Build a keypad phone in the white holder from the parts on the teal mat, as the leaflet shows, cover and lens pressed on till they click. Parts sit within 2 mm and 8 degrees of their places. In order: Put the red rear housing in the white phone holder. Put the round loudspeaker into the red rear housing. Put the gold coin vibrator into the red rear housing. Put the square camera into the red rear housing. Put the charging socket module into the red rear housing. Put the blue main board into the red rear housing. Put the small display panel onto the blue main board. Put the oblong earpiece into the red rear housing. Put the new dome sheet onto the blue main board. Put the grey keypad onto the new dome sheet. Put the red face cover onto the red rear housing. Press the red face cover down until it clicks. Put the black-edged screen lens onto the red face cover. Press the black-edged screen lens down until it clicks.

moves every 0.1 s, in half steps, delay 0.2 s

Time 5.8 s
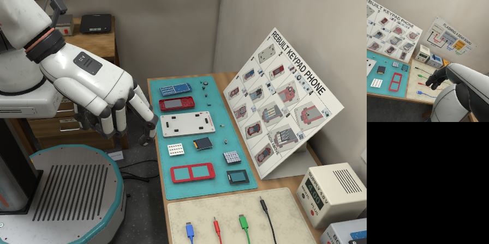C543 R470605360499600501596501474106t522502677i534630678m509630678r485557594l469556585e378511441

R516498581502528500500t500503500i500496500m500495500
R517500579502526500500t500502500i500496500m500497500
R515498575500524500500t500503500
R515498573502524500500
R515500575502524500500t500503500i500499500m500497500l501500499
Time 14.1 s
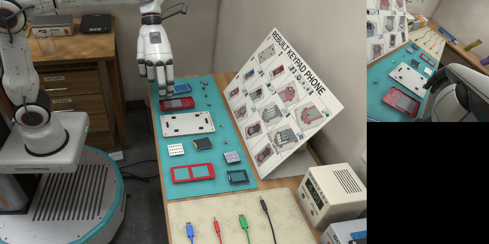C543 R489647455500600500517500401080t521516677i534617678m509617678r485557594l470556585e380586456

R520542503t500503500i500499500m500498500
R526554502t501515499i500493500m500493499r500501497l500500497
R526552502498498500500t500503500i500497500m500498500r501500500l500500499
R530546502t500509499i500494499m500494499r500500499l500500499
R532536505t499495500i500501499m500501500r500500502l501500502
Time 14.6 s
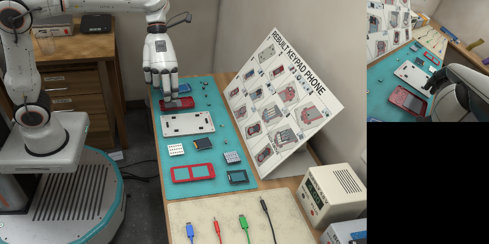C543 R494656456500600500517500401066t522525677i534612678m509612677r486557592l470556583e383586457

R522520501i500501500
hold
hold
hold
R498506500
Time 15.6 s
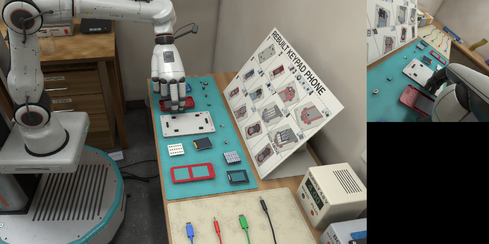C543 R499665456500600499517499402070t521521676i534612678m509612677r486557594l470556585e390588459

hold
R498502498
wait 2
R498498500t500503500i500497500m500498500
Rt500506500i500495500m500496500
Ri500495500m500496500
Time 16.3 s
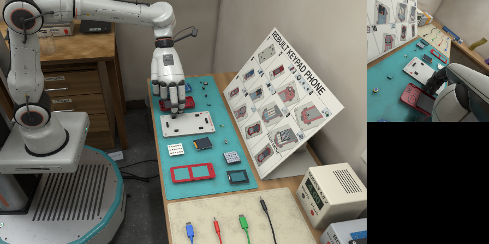C543 R499668456501600498517498401070t521521676i534612678m509612677r486557594l470556585e390588459

Rt500504500i500495500m500496500
Rt500504500i500495500m500496500
Ri500495500m500496500
Rt500504500i500495500m500496500
Rt500499500i500499500m500496500
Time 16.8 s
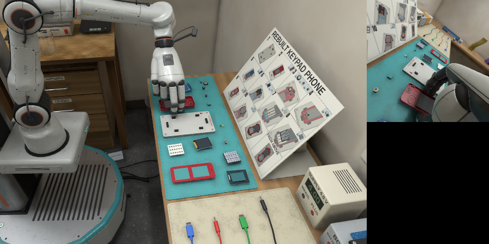C543 R499668456501600498517498401058t521527677i534605678m509607677r486557594l470556585e390588459

Rt501503500i500499500m501500500l500500499
Rt501507499i500497499m500499499r500500497l500500497
Rt501511498i500496499m500498499r500500496l501500496
Rm500497499r500500496l501501496
Rt500510498i499494499m500495499r500500496l501501496
Rt500509499r500500496l501501496
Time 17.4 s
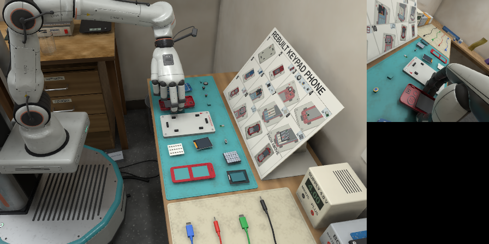C543 R499668456501600498517498401052t521530676i534602678m509604677r486557591l470556582e390588459

Rr500501496
Rr500501496l500501497
hold
R498496498r499501496l500501497
R501484492
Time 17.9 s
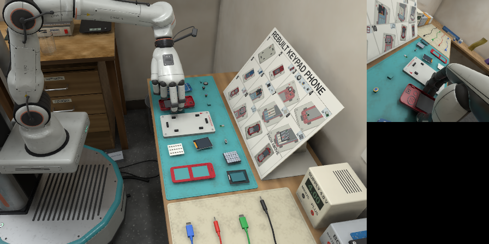C543 R499668456501600498517498401052t521529677i534602678m509603677r486558585l470557577e390588459

R505472481r499501497l500501497
R513470453500502500500
R523478427500504500500r500502499l500501499
R532490410500506500500
R532498406500506500500
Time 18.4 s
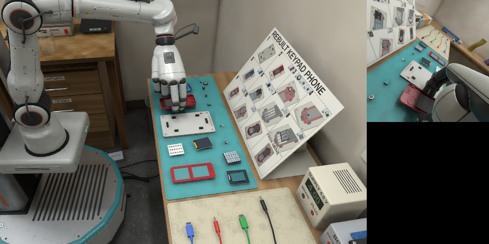C543 R501664452501600498516498401052t521529677i534602678m509603677r486559580l469559572e390588458

R525508425t501510498r500502499
R515514452
R505512479
hold
R498498502
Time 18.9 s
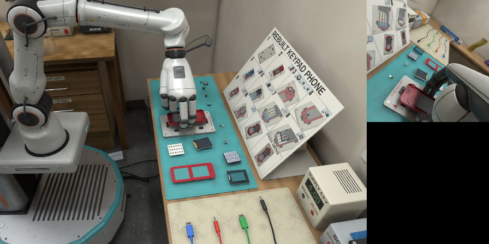C543 R508664432500600500513500401052t521530676i534602678m509603677r486561580l469560572e396589455

R498498502498502500500
hold
hold
R500504500
R500508500500502500500
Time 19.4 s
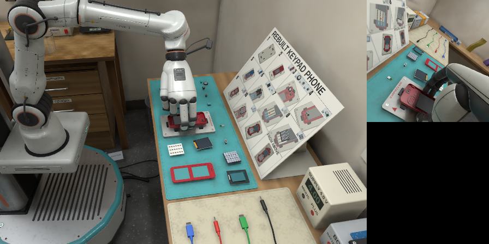C543 R508665431500600498512498401052t521530676i534602678m509603677r486561579l469560572e396589455

R500506498
hold
hold
hold
R498500502502500500500
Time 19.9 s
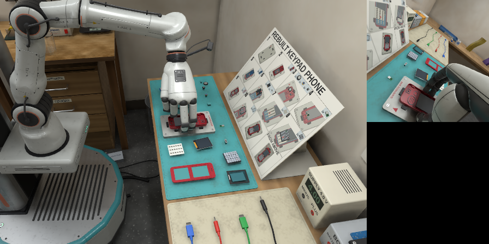C543 R508666431500600498511498401052t521530676i534602678m509603677r486561579l469560572e397589455

R496500501
hold
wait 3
R500498498
hold
hold
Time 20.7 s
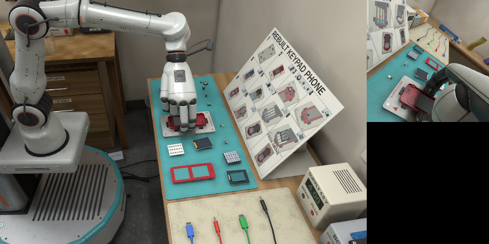C543 R508666431500600499511499401052t521530676i534602678m509603677r486561579l469560572e397589455

hold
R498498500500500498500t500505500i500497500m500498500
Rt500499500i500499500m500499500
Ri500501500m500501500
Rt500499500i500502500m500502500
Rt500499500i500503500m500503500
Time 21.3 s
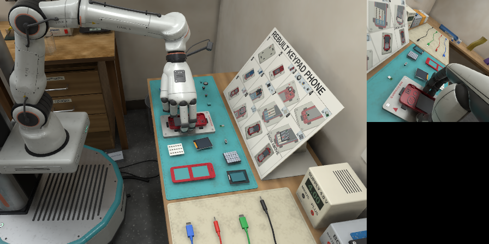C543 R508666431500600499511499401054t521528677i534602678m509604678r486561579l469560572e396589455

Rt500498500i500503500m500503500
Rt500496500i500503500
Rt500497500i500504500m500502500r500497504l501497503
Rr500498504l500498504
Rr500497509l501497508
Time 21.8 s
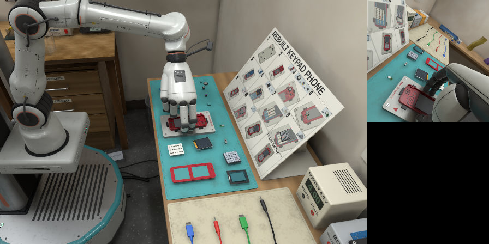C543 R508666431500600499511499401061t521525676i534607678m509608678r486561579l469559572e396589455

Rr500500506l500499505
Rr500499504l501500503
Rr500500503l501500502
Rl501500502
Rr500500503l500500502
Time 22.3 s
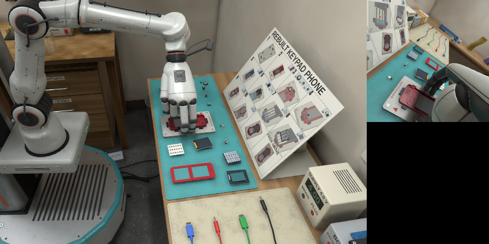C543 R508666431500600499511499401064t521524676i534609678m509609678r486558589l469556580e396589455

R498486500r500500503l500500503
R498466500500500502500r500499502
R498460500
R498478498r500499501
hold
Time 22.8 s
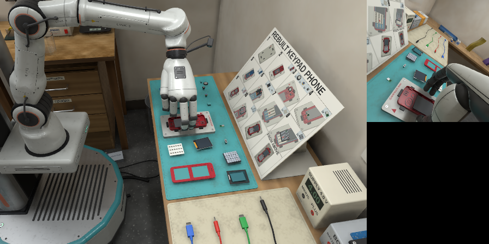C543 R508662431500600499511499401064t521524676i534609678m509609678r486557593l469556584e396589455

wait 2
Rt500499500i499502500m500499500
Rt500491502i497512502m499487495
Rt500477502i494526502m498464471
Rt501472500i492527499m499457443
Rt501472497i492523496m500474446
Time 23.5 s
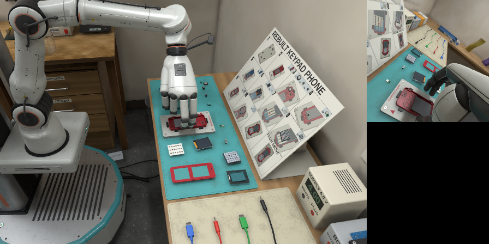C543 R508660431499600499511499401067t521521677i533614679m509604676r486557594l469556585e396589455

Ri494514496m502493464
Rt500492498m501499486
Rm501499493
Rm500499497
R500498502500498500500t500507501i500496501
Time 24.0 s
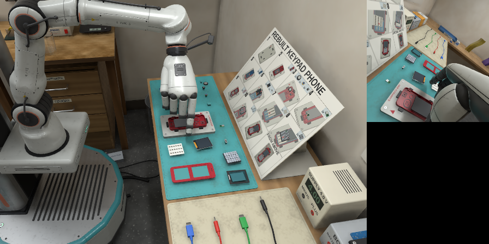C543 R508660431499600499511499401098t522485675i522647677m509563609r486557594l469556585e396589455

R504498513500490500500t500512501i500491501
R509500524500480500500t500515501i500489500
R509500532500474500500t500512500i500494499
R511498534500470500500t499512500i500497498
R513498534500470498500t499512500i499494499
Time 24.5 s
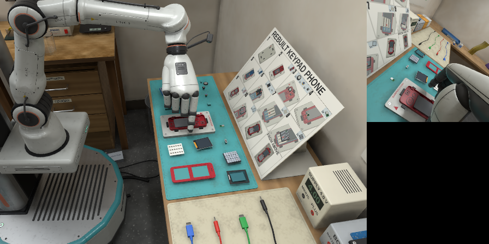C543 R509660432499600499516499401082t522495677i522635680m509562606r486557594l469556585e396589455

R513500534500470498500t500512500i500490500
R511500534502470498500t500511500i500489500
R511498534502470498500t500509497i500489500
R511498534502470498500t500508492i500489495
R513500536500470498500t501509484i500489487
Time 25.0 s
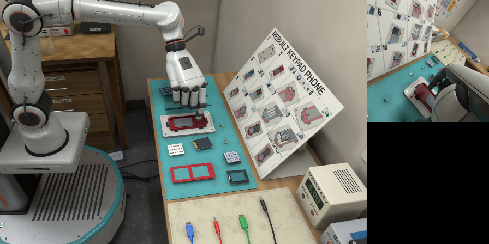C543 R513661443499600499545499411054t521516677i521621678m509562606r486557594l469556585e392588456

R513498536500470498500t501506488i502488480
R513498536502470498500t501504491i502490485
R511498534502470498500t501507492i502490492
R511500534502470500500t501512494i501490498
R511500534502470500500t501510497i501494500
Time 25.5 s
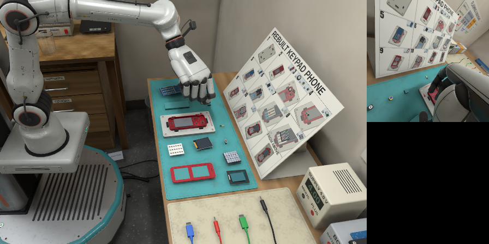C543 R517661453499600499568499427031t523529661i523600658m509562606r486557594l469556585e389587456

R513500534502470498500t501506499i501495500
R513498534500470498500t501503500i501496500
R513498534500470498500t500501500i500497500
R513498534502470498500t500501500
R513500534502470498500t500498500
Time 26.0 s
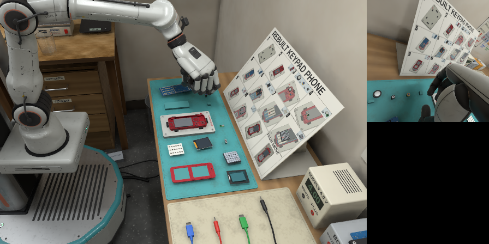C543 R521661462499600498586500450013t524542655i525590657m509562606r486557594l469556585e388587456

R513500534502470498500t500502499i500496499m500500499r500501499l501500499
R511500532502470498500t500502500i500499500m500501500r500501500l501499500
R511500532502470498500t500503499i500498499m500500499r500500499
R513500534502470500500t500501500i500501500m500500501r499500500
R513500534502470500500
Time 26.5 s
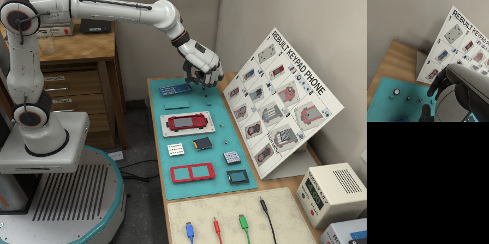C543 R524662471499600498596500473010t524543654i525587657m509562605r486557593l470556584e390588456

R513502532504472499500
R512510530504472499500
R510516528502474500500
R509524524502480500500
R505526519502484498500
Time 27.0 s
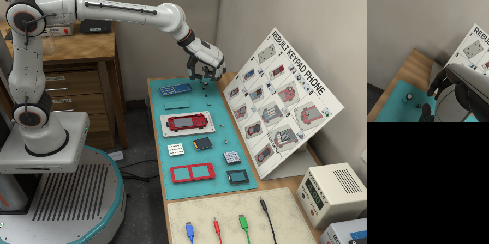C543 R529663482500600499600501504009t524544654i525588657m509562606r486557593l470555584e394589457

R503516508
hold
R498498498502500500500
hold
hold
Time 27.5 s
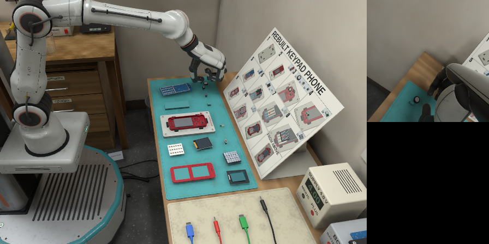C543 R530668486500600499599500516009t524544654i525588657m509562606r486557593l470555584e397590457

R498510512500482500500
R498520524500464500500
R498522524502464500500
R498518516502472500500
R497516508502486500500
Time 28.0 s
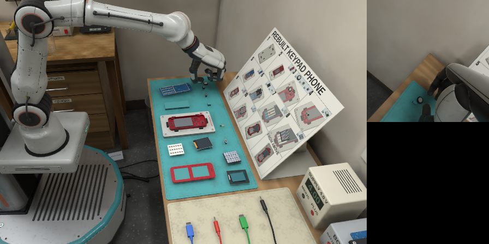C543 R530671489499600499596501529009t524544654i525588657m509562606r486557593l470555584e399590457

R498512502
R498506500
hold
hold
hold
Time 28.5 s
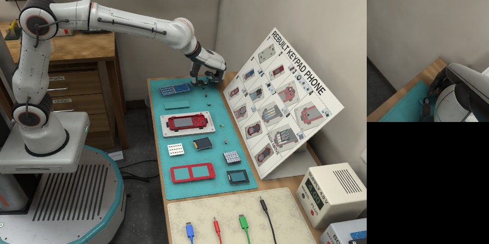C543 R530675491499600500591501541009t524544654i525588657m509562606r486557593l470555584e401591457

Rt500505500i500495500
hold
Ri501495500
Rt500503500i501495500
Ri500495500
Rt500499499i500499499
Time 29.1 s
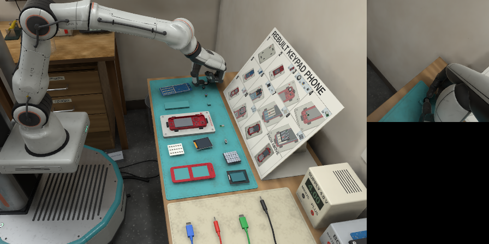C543 R530675491499600500591501541002t524549655i526583657m509562606r486557593l470555584e401591457

Rm500500498r500500498l500501498
Rt501502499i501497499m500500496r500501497l500501497
Rm500500496r500501497
Ri500498500m500500497r500501498l501500498
Ri500498499m500500498r500500498
